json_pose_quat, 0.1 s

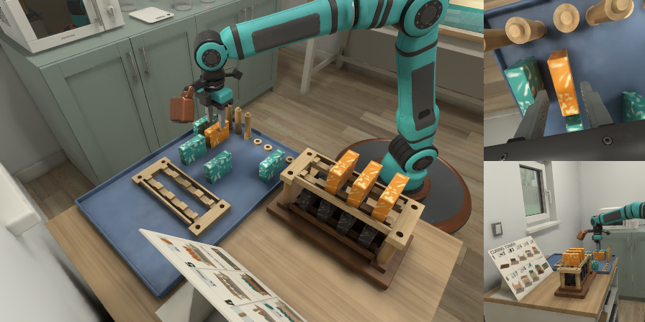R 691 -455 892, 0 0 -100, -6 100 0, 42. Camera 1153 128 1436, -50 -51 -70, -71 71 -1
{"arm": {"position": [0.691, -0.455, 0.892], "rotation": [0.001, 0.028, -1.000, 0.000], "gripper": 0.042}}

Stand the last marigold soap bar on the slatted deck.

{"arm": {"position": [0.690, -0.455, 0.864], "rotation": [0.000, 0.028, -1.000, 0.001]}}
